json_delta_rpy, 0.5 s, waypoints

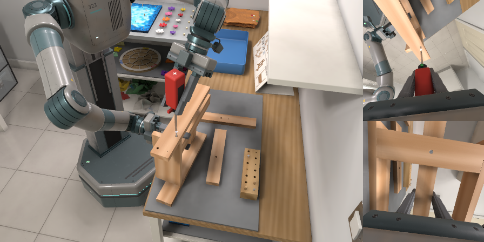R 661 -99 949, 94 33 0, 0 0 100, 50. L 708 -209 1225, 1 -57 -82, 100 2 -1, 42. Base. Camera 1176 -662 1818, -49 51 -71, 73 68 -1

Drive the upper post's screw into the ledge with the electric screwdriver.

{"right": {"position": {"x": -0.5, "y": 0.3, "z": 2.0}, "rotation": {"roll": 0.1, "pitch": -0.1, "yaw": 0.0}, "grip": 0.31}, "left": {"position": {"x": -0.7, "y": 0.4, "z": -14.4}, "grip": 0.25}, "base": {"forward": 0.0, "left": 0.1, "turn_left": 0.0}}
